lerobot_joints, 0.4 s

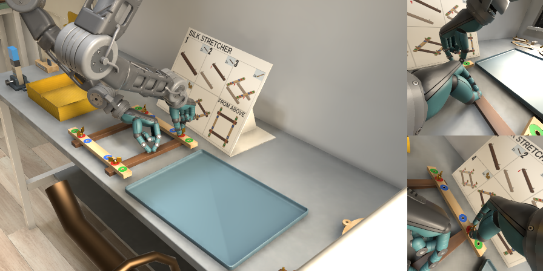R joints -47 9 -22 108 5 -26 -25, 156 -69 852, 0 0 -100, 77 63 0, 8, tips 13 30 124, 15 63 125, 6 44 75, -10 40 66. L joints -45 3 -33 81 -36 7 58, 43 -89 824, -11 -62 -77, -98 18 0, 0, tips 19 -39 122, 17 -54 122, 7 -44 73, -10 -41 65. Torso joints 689. Base. Camera -464 -1223 1599, 45 74 -51, 85 -52 0
{"right_j1.pos": -47.1, "right_j2.pos": 8.6, "right_j3.pos": -21.9, "right_j4.pos": 107.8, "right_j5.pos": 5.3, "right_j6.pos": -26.0, "right_j7.pos": -25.5, "right_grip.pos": 8, "right_thumb_x.pos": 12.7, "right_thumb_y.pos": 30.2, "right_thumb_z.pos": 124.4, "right_index_x.pos": 15.2, "right_index_y.pos": 62.8, "right_index_z.pos": 125.3, "right_middle_x.pos": 6.2, "right_middle_y.pos": 43.7, "right_middle_z.pos": 74.7, "right_ring_x.pos": -10.0, "right_ring_y.pos": 40.3, "right_ring_z.pos": 66.3, "left_j1.pos": -45.1, "left_j2.pos": 2.7, "left_j3.pos": -33.3, "left_j4.pos": 81.0, "left_j5.pos": -36.1, "left_j6.pos": 7.5, "left_j7.pos": 57.9, "left_grip.pos": 0, "left_thumb_x.pos": 19.2, "left_thumb_y.pos": -38.9, "left_thumb_z.pos": 122.1, "left_index_x.pos": 17.3, "left_index_y.pos": -54.0, "left_index_z.pos": 122.4, "left_middle_x.pos": 6.6, "left_middle_y.pos": -43.5, "left_middle_z.pos": 72.7, "left_ring_x.pos": -9.9, "left_ring_y.pos": -40.7, "left_ring_z.pos": 65.0, "t1.pos": 688.6, "forward.pos": 0.0, "left.pos": 0.0, "turn_left.pos": 0.0}

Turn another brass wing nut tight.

{"right_j1.pos": -45.6, "right_j2.pos": 11.3, "right_j3.pos": -22.9, "right_j4.pos": 108.0, "right_j5.pos": 11.3, "right_j6.pos": -27.6, "right_j7.pos": -31.7, "right_grip.pos": 0, "right_thumb_x.pos": 26.8, "right_thumb_y.pos": 36.5, "right_thumb_z.pos": 122.5, "right_index_x.pos": 14.3, "right_index_y.pos": 58.9, "right_index_z.pos": 124.4, "right_middle_x.pos": 6.1, "right_middle_y.pos": 43.6, "right_middle_z.pos": 74.6, "right_ring_x.pos": -10.0, "right_ring_y.pos": 40.3, "right_ring_z.pos": 65.6, "left_j1.pos": -44.8, "left_j2.pos": 1.8, "left_j3.pos": -32.4, "left_j4.pos": 79.1, "left_j5.pos": -36.4, "left_j6.pos": 7.9, "left_j7.pos": 57.2, "left_grip.pos": 7, "left_thumb_x.pos": 14.7, "left_thumb_y.pos": -31.3, "left_thumb_z.pos": 124.1, "left_index_x.pos": 15.4, "left_index_y.pos": -62.4, "left_index_z.pos": 125.3, "left_middle_x.pos": 6.6, "left_middle_y.pos": -43.5, "left_middle_z.pos": 72.8, "left_ring_x.pos": -9.9, "left_ring_y.pos": -40.7, "left_ring_z.pos": 65.1, "t1.pos": 687.7, "forward.pos": -0.1, "left.pos": 0.0, "turn_left.pos": 0.0}
